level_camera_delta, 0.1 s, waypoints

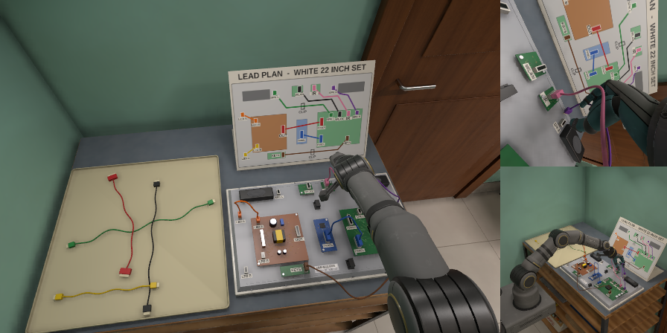R 256 670 460, 41 91 9, -21 0 98, 16, tips 12 20 104, 12 59 105, 5 37 62. Base. Camera 1601, 0 81 59, 100 0 0

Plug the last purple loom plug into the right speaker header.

R502508509505488482500t500500500i500500500m500500500 B500500500
